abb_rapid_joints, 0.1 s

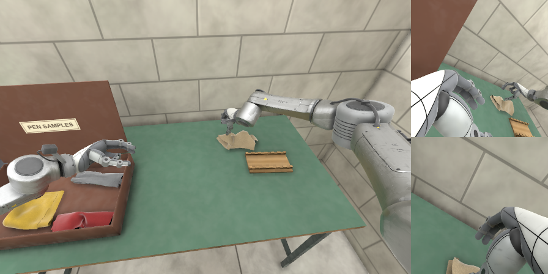R joints 69 45 -79 64 -129 31 -122, 814 -192 921, 20 14 -97, 98 1 20, 59, tips 12 13 134, 25 88 135, 7 88 135, -11 44 71. L joints 20 71 -42 108 -50 18 -163, 547 193 1061, -6 -94 -34, -99 0 17, 49, tips 13 -18 134, 26 -83 135, 7 -84 135, -11 -43 71. Torso joints 806. Base. Camera 135 -9 1511, 72 -9 -69, -12 -99 0
T_ROB_R: MoveAbsJ [68.5,44.9,-79.5,63.6,-128.6,30.5,-121.9], vmax, fine, tool0;
T_ROB_R: g_MoveTo 58.8;
T_ROB_R: Set_thumb [12.5,13.4,134.0];
T_ROB_R: Set_index [25.4,88.3,135.2];
T_ROB_R: Set_middle [7.0,88.5,135.2];
T_ROB_R: Set_ring [-10.7,43.6,71.2];
T_ROB_L: MoveAbsJ [19.8,71.0,-41.8,108.2,-50.4,17.8,-163.1], vmax, fine, tool0;
T_ROB_L: g_MoveTo 49.0;
T_ROB_L: Set_thumb [13.3,-18.3,134.2];
T_ROB_L: Set_index [25.6,-83.3,135.1];
T_ROB_L: Set_middle [6.9,-83.8,135.1];
T_ROB_L: Set_ring [-10.7,-43.5,71.1];
Set_torso [806.3];
Set_base [0.0,0.0,0.0];

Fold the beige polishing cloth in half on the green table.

T_ROB_R: MoveAbsJ [68.3,44.5,-79.5,62.6,-128.5,29.5,-122.3], vmax, fine, tool0;
T_ROB_R: g_MoveTo 59.1;
T_ROB_R: Set_thumb [12.3,13.2,134.0];
T_ROB_R: Set_index [25.4,88.5,135.2];
T_ROB_R: Set_middle [6.9,88.6,135.2];
T_ROB_R: Set_ring [-10.6,42.9,71.2];
T_ROB_L: g_MoveTo 49.2;
T_ROB_L: Set_thumb [13.4,-18.1,134.2];
T_ROB_L: Set_index [25.6,-83.4,135.0];
T_ROB_L: Set_middle [6.8,-83.8,135.1];
T_ROB_L: Set_ring [-10.7,-43.5,71.2];
Set_base [0.0,-0.1,0.0];
